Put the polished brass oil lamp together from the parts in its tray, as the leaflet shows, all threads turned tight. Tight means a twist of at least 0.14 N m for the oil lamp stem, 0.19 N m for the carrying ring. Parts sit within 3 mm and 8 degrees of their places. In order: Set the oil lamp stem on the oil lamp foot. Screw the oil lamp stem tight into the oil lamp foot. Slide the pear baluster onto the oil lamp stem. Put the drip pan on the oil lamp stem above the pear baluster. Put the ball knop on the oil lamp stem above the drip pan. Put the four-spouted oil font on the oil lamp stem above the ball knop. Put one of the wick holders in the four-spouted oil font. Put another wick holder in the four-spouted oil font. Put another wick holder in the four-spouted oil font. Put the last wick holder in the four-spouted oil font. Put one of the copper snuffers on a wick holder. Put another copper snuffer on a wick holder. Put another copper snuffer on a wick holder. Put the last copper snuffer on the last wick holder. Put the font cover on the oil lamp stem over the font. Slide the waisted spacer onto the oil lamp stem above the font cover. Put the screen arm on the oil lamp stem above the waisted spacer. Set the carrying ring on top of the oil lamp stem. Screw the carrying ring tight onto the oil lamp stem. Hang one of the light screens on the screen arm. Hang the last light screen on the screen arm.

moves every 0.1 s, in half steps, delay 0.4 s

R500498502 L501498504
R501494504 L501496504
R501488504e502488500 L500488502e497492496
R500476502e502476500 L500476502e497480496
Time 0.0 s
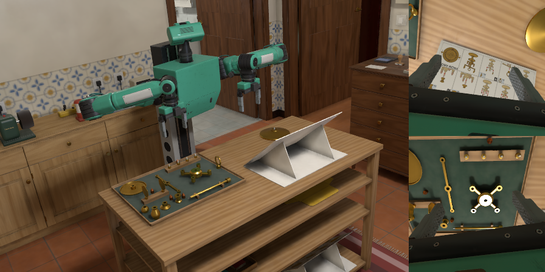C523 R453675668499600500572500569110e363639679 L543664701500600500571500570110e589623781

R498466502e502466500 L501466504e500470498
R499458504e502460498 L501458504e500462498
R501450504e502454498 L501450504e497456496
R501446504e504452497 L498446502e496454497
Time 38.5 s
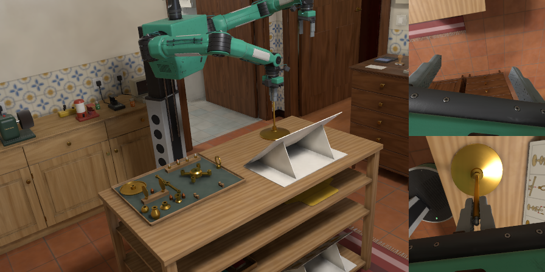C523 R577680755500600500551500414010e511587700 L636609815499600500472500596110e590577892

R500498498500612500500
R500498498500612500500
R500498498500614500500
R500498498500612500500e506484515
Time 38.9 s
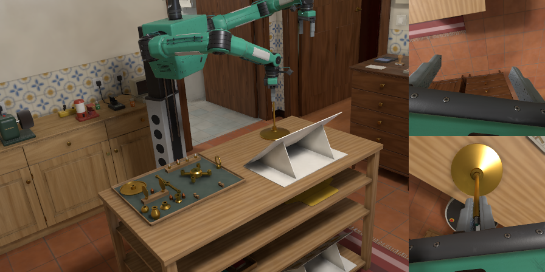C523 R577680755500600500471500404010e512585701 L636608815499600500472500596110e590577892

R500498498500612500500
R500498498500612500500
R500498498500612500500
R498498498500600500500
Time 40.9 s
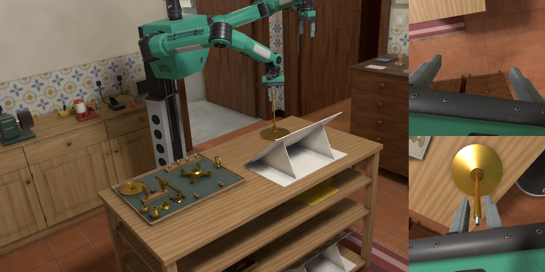C523 R578680755499600500400499508024e513578706 L636609815499600500472500596110e590577892

R496498501502394500500
R498498498500394498500
R498498500500392498500e502514500
R496498501500392500500
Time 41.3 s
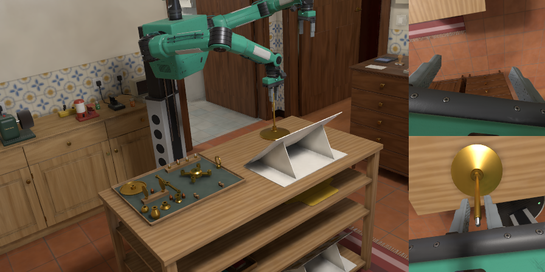C523 R578680755499600500424499435024e512582703 L636609815499600500472500596110e590577892

R496498501500394500500
R498498498500394500500
R498500498500392500500
R496500499500392500500
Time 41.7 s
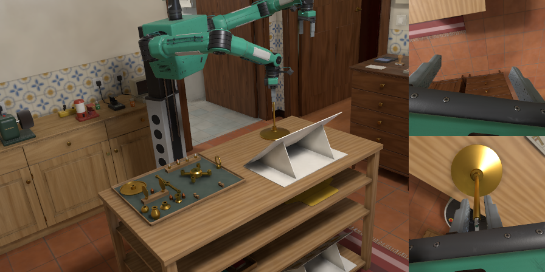C523 R578680755499600500493500400024e512585701 L636609815499600500472500596110e590577892

R496498501500394500500e500508500
R496498501500394500500
R498498500500394500500
R498498498500394500500
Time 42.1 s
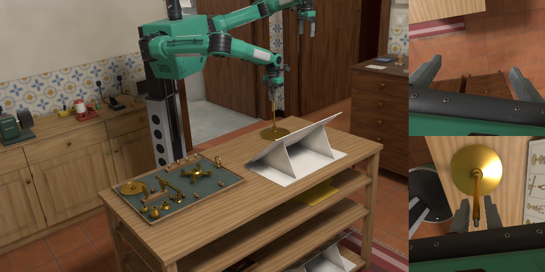C523 R578680755499600500566500425024e511588700 L636609815499600500472500596110e590577892

R496498499500394500500
R496498501500392500500
R498498500500392500500
R498498500500394500500e503504504
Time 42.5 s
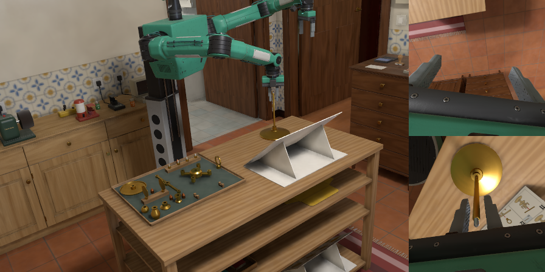C523 R578680755499600500600501493024e511589700 L636609815499600500472500596110e590577892

R496498501500394500500
R496498501500392500500
R496498499500392502500
R498498498500394500500
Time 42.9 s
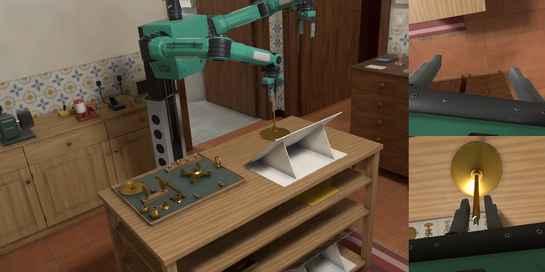C523 R578680755500600500575500566024e510592699 L636609815499600500472500596110e590577892

R498498498500406500500
R498498500500444500500
hold
R496498501
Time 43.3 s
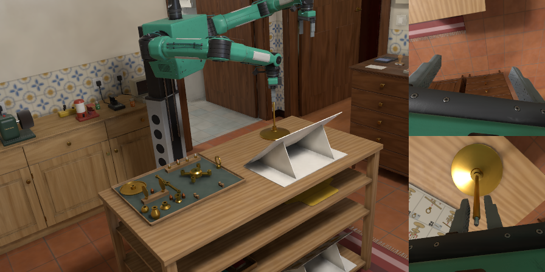C523 R578680755499600500507500600024e510593698 L636609815499600500472500596110e590577892

hold
R496498499500500500476
hold
hold
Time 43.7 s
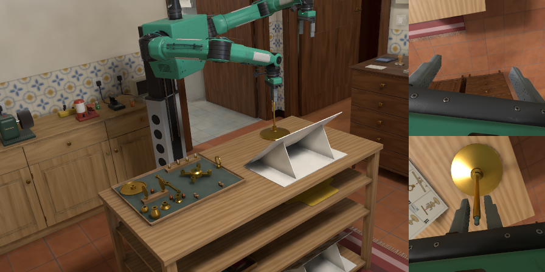C523 R578680755499600500473500596024e510594698 L636609815499600500472500596110e590577892

hold
R498498498500506500500
R498498498500518500500
R498500500500540498500
R498500498500574498500
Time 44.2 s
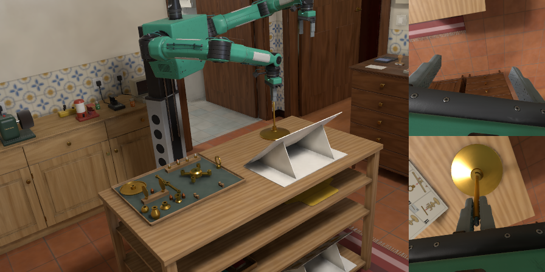C523 R578680755499600500473500596009e510594698 L636609815499600500472500596110e590577892

R498500498500600498500e505494505 Le503500492
R498500498500610500500
R498500500500610500500
R498500500500612498500
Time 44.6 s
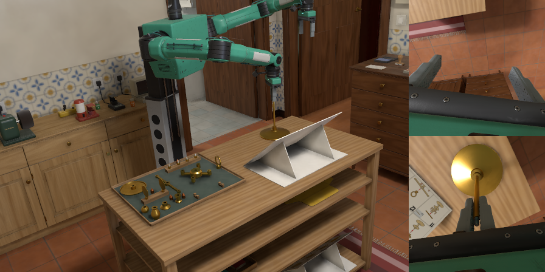C523 R578680755499600500487500599009e510594698 L636609815499600500472500596110e590577892

R498500500500612498500
R498500500500612500500e503492506
R498500500498612500500
R498500500498612500500
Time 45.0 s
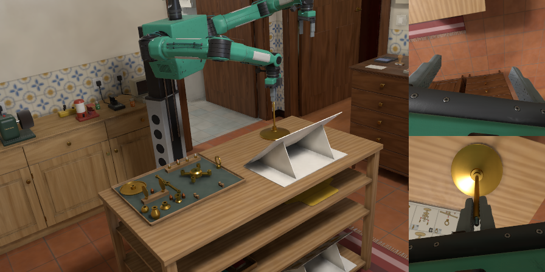C523 R578680755499600500560500580009e510592698 L636609815499600500472500596110e590577892

R498498500500612500500
R498498500498612500500
R498498500498612500500
R498498500500612500500e505490509
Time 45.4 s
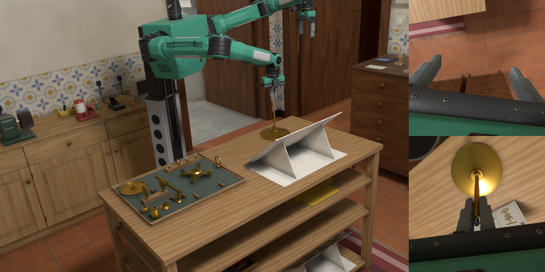C523 R578680755499600500600501510009e511590699 L636608815499600500472500596110e590576892

R498498500500612500500
R498498500500612500500
R498498500500612500500
R498498500500614500500
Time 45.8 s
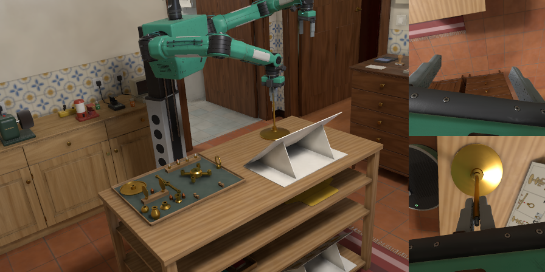C523 R578680755499600500575501434009e511589700 L636609815499600500472500596110e590576892

R498498500500612500500
R500498500500612500500e508486515
R500498498500612500500
R498498498500612500500
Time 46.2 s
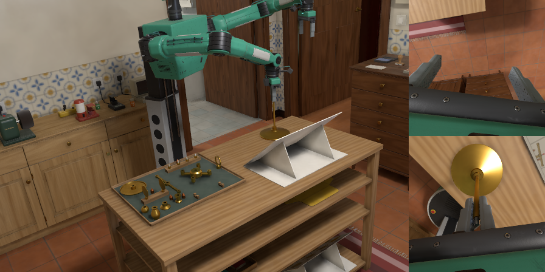C523 R578680755500600500502500400009e511586701 L636609815499600500472500596110e590577892

R498498498500612500500
R498498498500612500500
R498498498500612500500
R498498498500612500500
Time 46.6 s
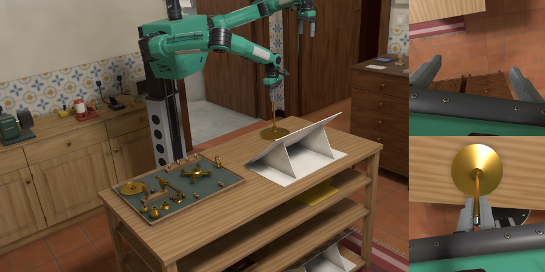C523 R578680755500600500428500431009e512582703 L636608815499600500472500596110e590577892

R498498498500598500500
R498498498500558500500
R498498498500520500500
hold
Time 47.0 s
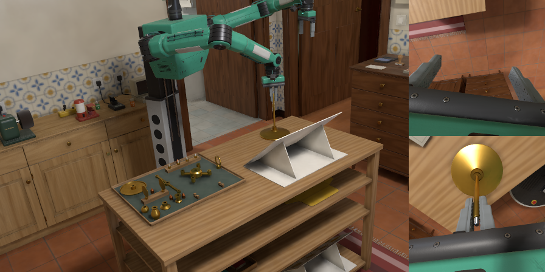C523 R578680755500600500400500507009e513579705 L636609815499600500472500596110e590577892

hold
R498498498500500500515
hold
hold
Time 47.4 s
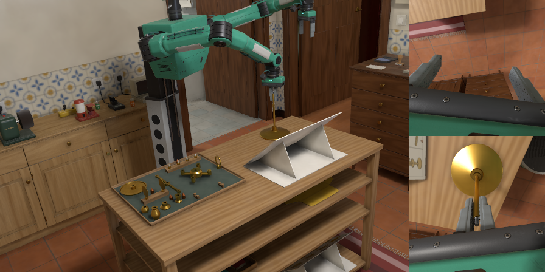C523 R578680755499600500414499550009e513577706 L636609815499600500472500596110e590577892

hold
R496498501500486500500
R496498501500444500500
R496498501500406500500
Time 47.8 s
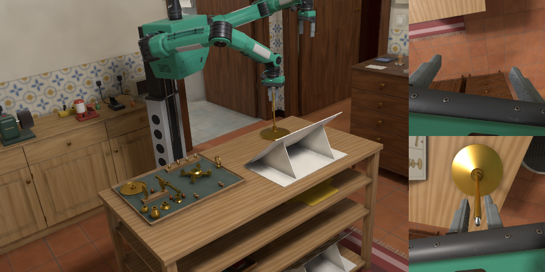C523 R578680755499600500414499551024e513577706 L636609815499600500472500596110e590577892

R496498501500390500500e499520492
R498498500500388500500
R498498500500388500500
R496500499502386500500
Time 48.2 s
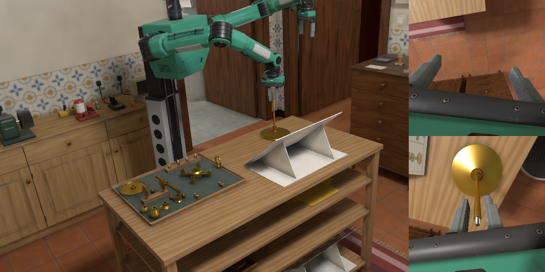C523 R578680755499600500406499535024e513578706 L636609815499600500472500596110e590577892

R496498499502386500500
R498498498500388500500
R498498500500388498500e502514500
R498498500500388498500
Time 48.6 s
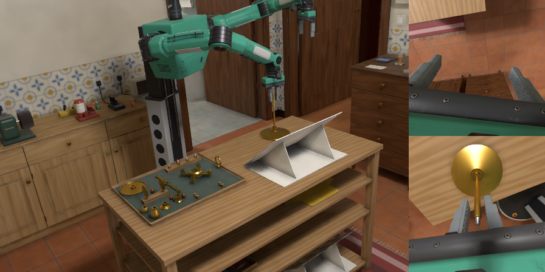C523 R578680755499600500410499456024e513582703 L636609815499600500472500596110e590576892

R496498501500386500500
R496498501500388500500
R498498498500388500500
R496498499500388500500
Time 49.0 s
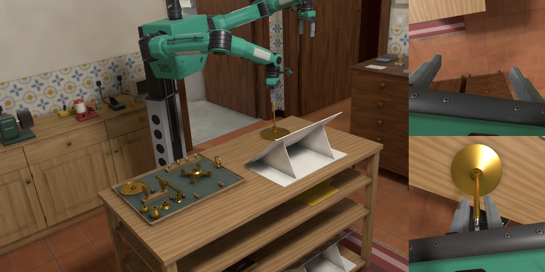C523 R578680755499600500472500404024e512585701 L636609815499600500472500596110e590576892

R496498499500386500500
R496498501500402500500e502512502
R498498500500442500500
R498498500
